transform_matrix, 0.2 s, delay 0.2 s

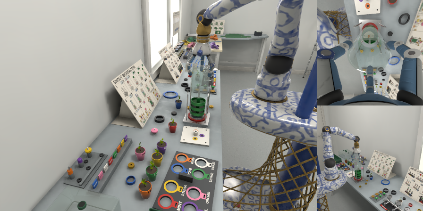R 394 78 287, -1 1 -100, 93 -36 -1, 89, tips 0 -54 147, 45 26 146, -45 26 147. Base. Camera 164 996 602, 40 -78 -48, -89 -45 -2
matrix: 0.361 0.933 -0.012 0.394 0.933 -0.361 0.008 0.078 0.003 -0.014 -1.000 0.287; gripper: 0.089; thumb: 0.000 -0.054 0.147; index: 0.045 0.026 0.146; middle: -0.045 0.026 0.147
base: 0.000 0.000 0.000

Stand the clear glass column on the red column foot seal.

matrix: 0.361 0.932 -0.007 0.394 0.932 -0.361 0.010 0.078 0.006 -0.010 -1.000 0.267; gripper: 0.074; thumb: 0.000 -0.038 0.145; index: 0.023 0.013 0.142; middle: -0.022 0.013 0.143
